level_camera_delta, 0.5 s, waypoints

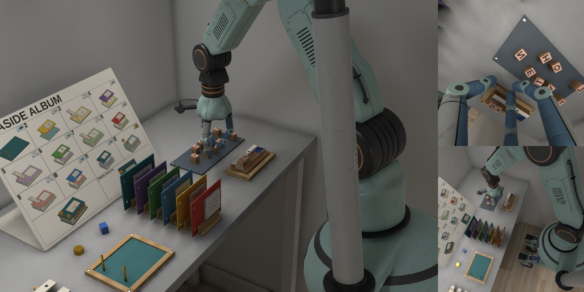R -27 708 1253, 0 100 0, 40 0 92, 23, tips 0 -36 146, 10 6 147, -10 6 147. Base. Camera 779, -1 49 87, 100 2 0

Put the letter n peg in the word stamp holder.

R449507518500389500499t500500500i500499500m500500500 B500500500
